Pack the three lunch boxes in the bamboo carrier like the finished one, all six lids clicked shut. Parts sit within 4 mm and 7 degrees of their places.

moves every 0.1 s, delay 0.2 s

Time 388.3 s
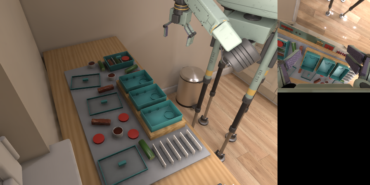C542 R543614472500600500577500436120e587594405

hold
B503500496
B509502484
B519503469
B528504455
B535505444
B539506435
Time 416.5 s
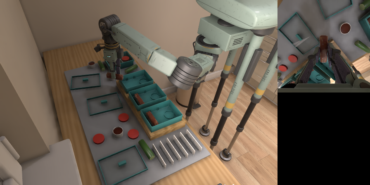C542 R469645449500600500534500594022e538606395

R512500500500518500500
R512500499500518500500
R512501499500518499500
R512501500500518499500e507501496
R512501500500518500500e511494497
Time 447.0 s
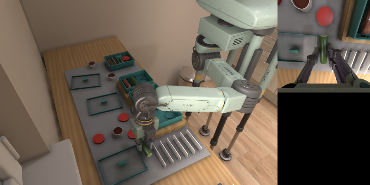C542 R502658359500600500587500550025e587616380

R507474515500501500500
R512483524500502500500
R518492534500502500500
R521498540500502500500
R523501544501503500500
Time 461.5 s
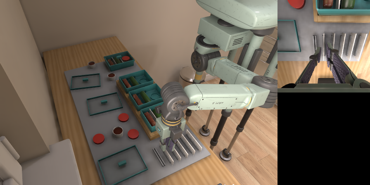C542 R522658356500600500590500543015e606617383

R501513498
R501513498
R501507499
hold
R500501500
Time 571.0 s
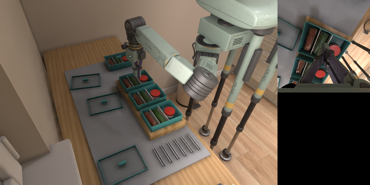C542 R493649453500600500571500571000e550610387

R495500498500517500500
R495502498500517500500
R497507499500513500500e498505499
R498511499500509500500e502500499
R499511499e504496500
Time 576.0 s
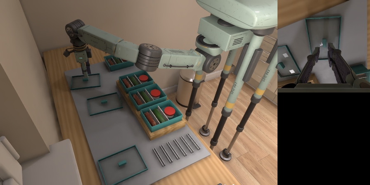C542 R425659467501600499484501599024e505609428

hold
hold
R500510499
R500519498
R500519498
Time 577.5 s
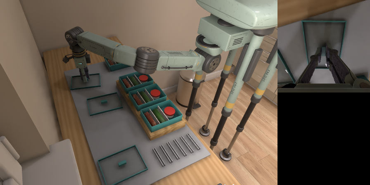C542 R424666467500600499482501598012e504612427

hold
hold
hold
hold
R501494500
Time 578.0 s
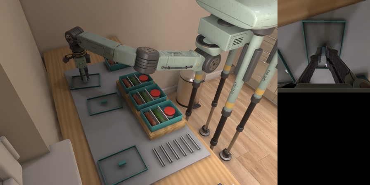C542 R424666467500600499482501598011e504612427

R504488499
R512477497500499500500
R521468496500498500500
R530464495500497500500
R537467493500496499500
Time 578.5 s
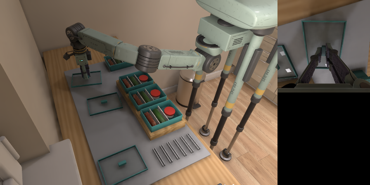C542 R429658466500600499481501598012e508607424

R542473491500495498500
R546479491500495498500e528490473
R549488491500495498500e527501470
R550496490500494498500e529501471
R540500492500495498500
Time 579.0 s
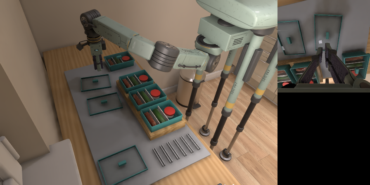C542 R454644461500600499471501596002e523599410

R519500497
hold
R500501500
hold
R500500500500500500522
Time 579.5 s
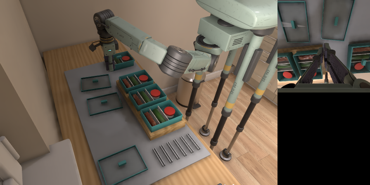C542 R462644459502600499468502595002e530599404

R495502501
R488505502500501500500
R477513505500503500500
R466521507501504501500
R461526508501505501500
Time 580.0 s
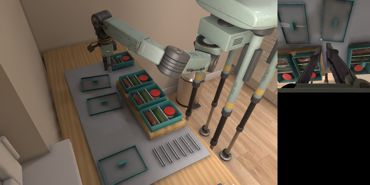C542 R457647460502600499470502595022e526601406

R459527507501505501500
R468522506500504502500
R479515504
R489508502
hold
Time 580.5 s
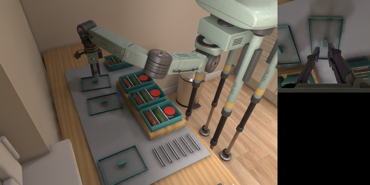C542 R439659464501600500477500597024e514608415

hold
hold
R500509501500501500500
R499518501
R499519500
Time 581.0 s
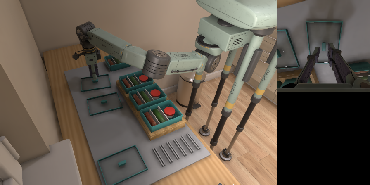C542 R438660464500600500477500597024e513609415

R500512500
R500505500
hold
hold
R500500500500500500482
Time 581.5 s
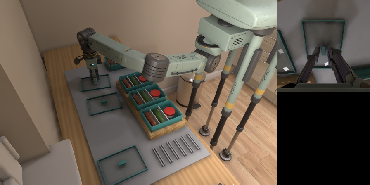C542 R438666464500600500478500597024e513612414

hold
hold
hold
hold
hold
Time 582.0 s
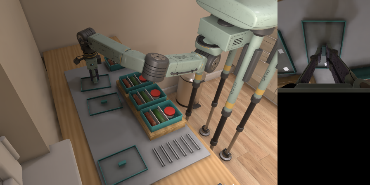C542 R438666464500600500478500597012e513612414

hold
hold
hold
hold
R500493500
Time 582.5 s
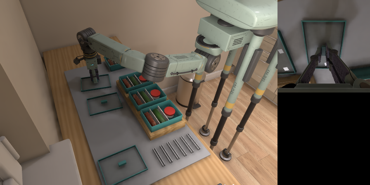C542 R438666464500600500478500597011e513612414

R500485500
R501472500
R503463500
R511460498500499500500
R521463496500497500500
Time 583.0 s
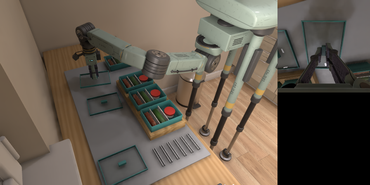C542 R439654464500600500477500597011e514607415

R535474493500496499500
R547487491499495498500
R554496489499494498500
R556499488499493498500
R557500488500493497500
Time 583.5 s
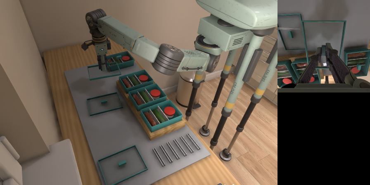C542 R461644460500600498469502595011e528598406

R556501489500494497500e539498476
R554501490500494498500e539500478
R549501490499495498500
R535500493500496498500
R521500496500498498500
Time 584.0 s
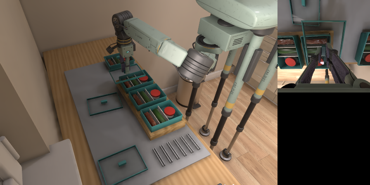C542 R489644454502600497459503591011e549596393

R510501498
hold
hold
hold
R499504501500499500500
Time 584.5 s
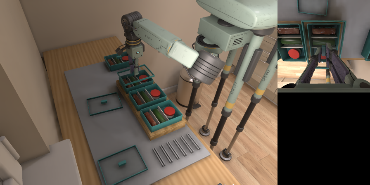C542 R492644453504600497458504591011e554596392

R499507501
R500508501
R500507500
R500506500
R500505500
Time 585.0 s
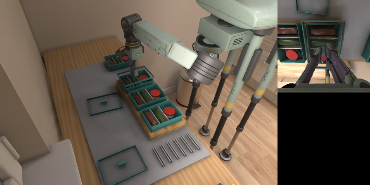C542 R492647454504600497457504590011e553597392

R500503500
R501502499
R502501499
R503501499
hold
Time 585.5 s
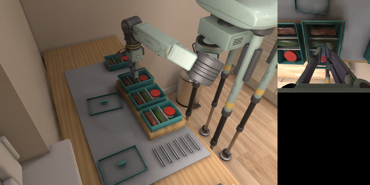C542 R493649453504600498457504590011e554598391

R501501500
R501502500501500501500
R501503500
R501502500501500502500
R501502500501500502500
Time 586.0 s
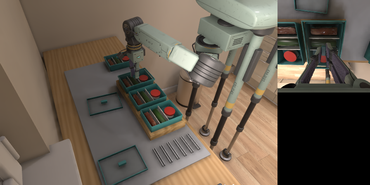C542 R493650453502600498457503590011e555599390

R501502499
R500502500501500501500
R500501500
hold
hold
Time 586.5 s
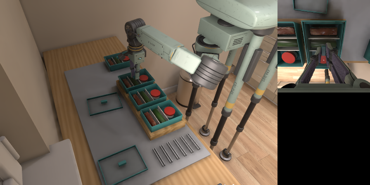C542 R493651453500600500457500590011e556600389

hold
hold
R500503500
R500506500
R500509500
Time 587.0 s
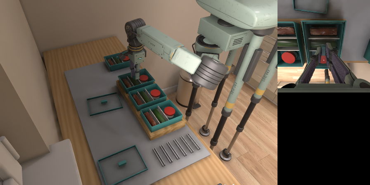C542 R493651453500600500457500590011e556600389

R500511500
R500512500
hold
hold
hold
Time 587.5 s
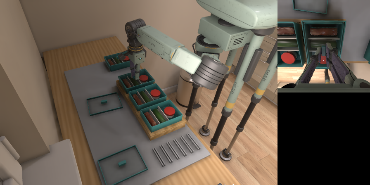C542 R493651453499600500457500590011e556600389

hold
hold
hold
R500506500
R500501500500500499510
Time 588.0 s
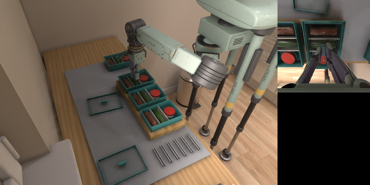C542 R493651453499600500457500590011e556600389

R500500500500500499509
hold
hold
R500499500
R500495500
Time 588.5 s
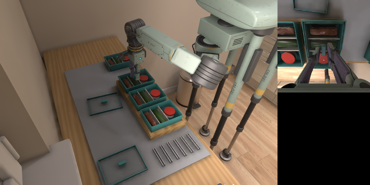C542 R493651453500600500457500590021e556600389

R499489499500500501504
R495485496
R489484492500501500500
R478489484500502499500
R467496476500503500500
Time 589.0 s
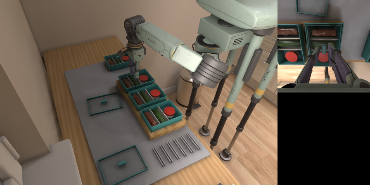C542 R490645451500600500458500591025e556598390

R460502470500503500500
R456507467500503500500
R456514468500504500500e478517501
R458521469499504501500e478520501
R461527471499503501500
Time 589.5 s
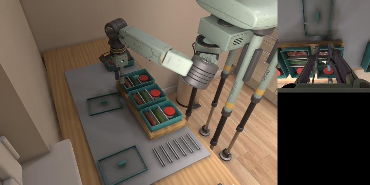C542 R469648435501600501464500593025e547603391

R465528474499503501500
R474522481
R483515488500502501500
R492507494
hold
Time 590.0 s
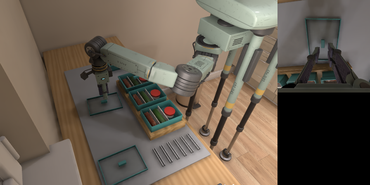C542 R455659424501600501468500595025e538611392

hold
hold
R500510500
R500519500
R501519500
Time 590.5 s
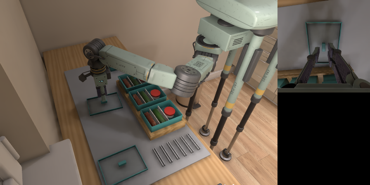C542 R454662424500600500468500595025e538612392

R500512500
R500505500
hold
hold
R500500500500500500482
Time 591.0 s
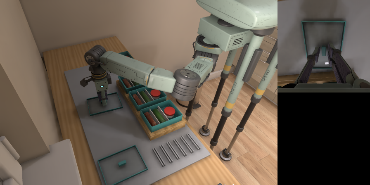C542 R454666424500600500468500595025e538615391

hold
hold
hold
hold
hold
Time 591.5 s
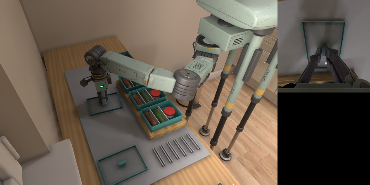C542 R454666424500600500468500595012e538615391

hold
hold
hold
hold
R500493500
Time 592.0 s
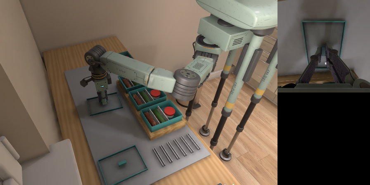C542 R454666424500600500468500595011e538615391

R500485500
R500473500
R501464500
R507460500499499500500
R515463500
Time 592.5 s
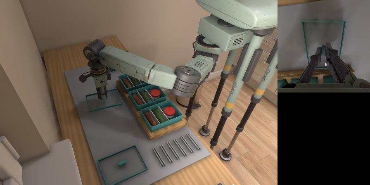C542 R455654424500600500468500595011e538610393

R528474500500498499500
R541487500500497499500
R550495500499497498500
R556498501499497498500
R556500501500497498500
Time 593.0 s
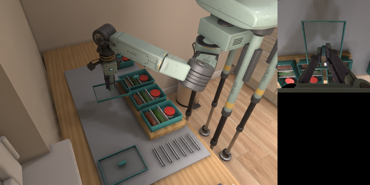C542 R472644424500600498464502593011e552603389

R557501501500496498500e546503488
R554501500500496497500
R549501500500497498500
R535501500500498498500
R522500500
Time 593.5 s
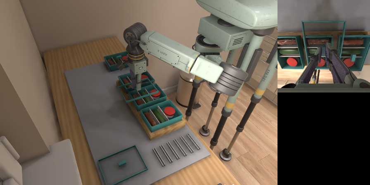C542 R502644424502600497458503591011e576603384

R510500501
hold
hold
hold
R500504500500499500500
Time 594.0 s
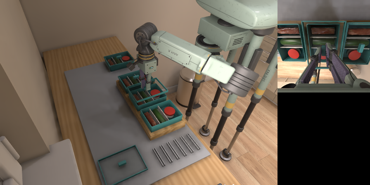C542 R506644425504600497458504591011e581603384

R500508500
R500509499
R500507499
R500506500
R500505501
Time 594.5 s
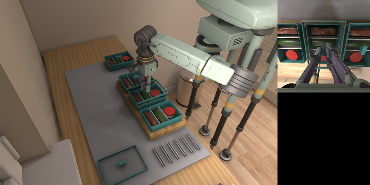C542 R506648424504600497457504590011e581605383

R500504500
hold
R502501499
R503501499
hold
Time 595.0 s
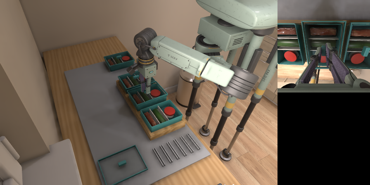C542 R506650424504600497457504590011e581606383

R501500500
R501502500501500501500
R501503500
R501503499501500502500
R501502500501500502500
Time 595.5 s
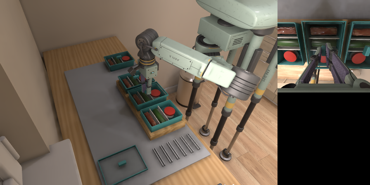C542 R507650424502600498457502590011e583607382

R501502500
R500501500501500501500
hold
hold
hold
